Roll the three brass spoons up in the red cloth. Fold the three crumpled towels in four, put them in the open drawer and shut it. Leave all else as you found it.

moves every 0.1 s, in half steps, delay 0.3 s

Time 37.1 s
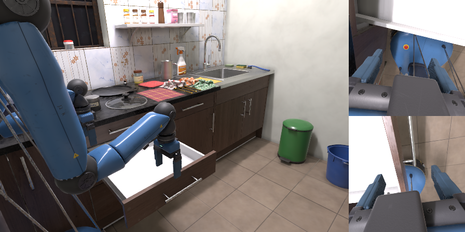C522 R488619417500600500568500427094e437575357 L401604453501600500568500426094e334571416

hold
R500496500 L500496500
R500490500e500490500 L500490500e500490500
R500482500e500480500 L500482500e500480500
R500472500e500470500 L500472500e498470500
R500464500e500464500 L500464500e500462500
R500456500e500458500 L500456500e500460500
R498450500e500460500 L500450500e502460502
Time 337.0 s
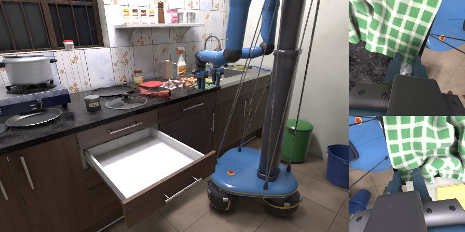C522 R573592639496600497433499574025e651525616 L542592614504600503567500426026e575525540

R500506500 L502508500
R500506500
R500506498500500500494 L500506500498500500494
R502504498 L502506498
R504504496498500498490 L506506495500500500490
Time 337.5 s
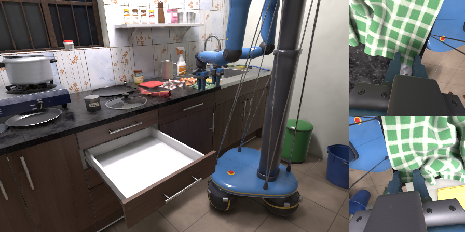C522 R573593639496600497433499574025e651525616 L543593615504600503567500426026e574525541

R505504494 L507504493502500498490
R507506493500500500492 L507504491500500498490
R507504493 L505506492500500500492
R507504493 L507504491500500500492
R507506493498500500495 L507506493
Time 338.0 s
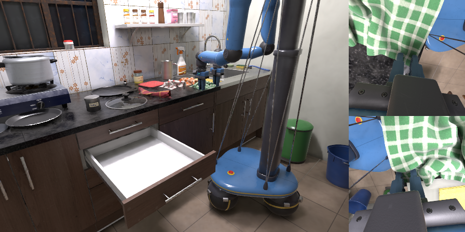C522 R573593638496600497433499574006e652525616 L544593614504600503567500426016e575525540

R507506493 L505506494
hold
hold
hold
R504504498
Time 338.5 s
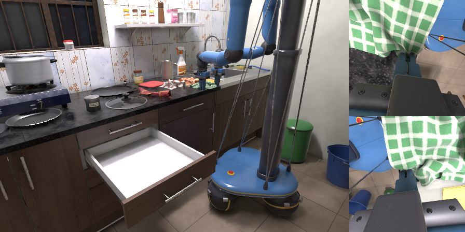C522 R575593636496600497433499574002e653525616 L545593612503600504567501426007e576525538

hold
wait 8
R502494500 L502496496
R502484500 L502484496
R500478500 L500478498500500500495
R500476500 L500476498
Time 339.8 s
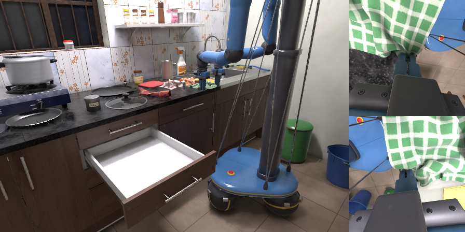C522 R575593636496600497433500574002e654525616 L545593612503600503567500426005e576525538

R500476500 L500476498
R500476500 L500478500
R500486500 L500486500
hold
hold
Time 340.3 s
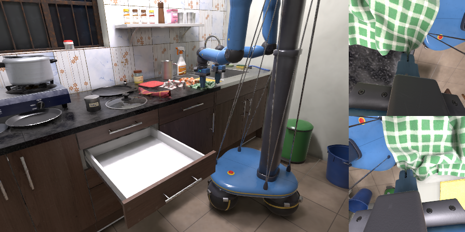C522 R575587636496600497433500574002e654525615 L545587612503600503567500426002e576525537

R497480494498500502500 L493480487502498496500
R495462488496500504500 L488460475505498494500
R495456486494500505500 L487456471505500494500
R497456486493500507500 L487456471505500494500
R497456486493500507500 L487456471505500494500
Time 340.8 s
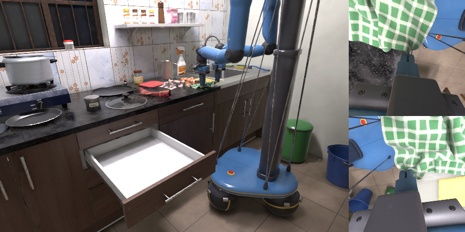C522 R575583635495600496433500574002e654525615 L544583610505600504567500426002e576525536

R497456486495500506500 L487456471505500494500
R495458484497500506500 L487458471506500495500
R496460480499500508500 L487460471508500499500
R496460480501500510500 L487462471508500499500
R496460480501500508500 L485462471508500499500
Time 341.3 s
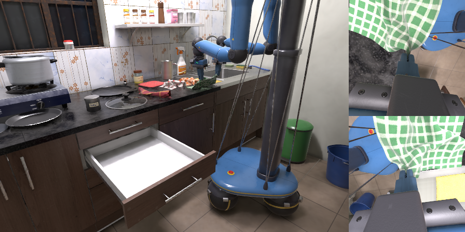C522 R573570631489599491433499574002e656525615 L540570602512599511567500426002e579525531

R496462480499500508500 L485460471508502501500
R496462480499500510500 L485460471508500501500
R496460480501500510500 L487462471508500499500
R496462482501498508500 L488464473508500499500
R497478490500500504500 L490478483
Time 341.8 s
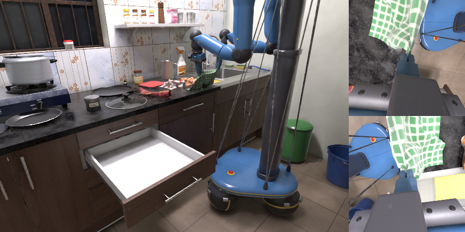C522 R572559626480598490433494574002e658524615 L536559593512598519567506426002e583525528

hold
hold
hold
hold
hold
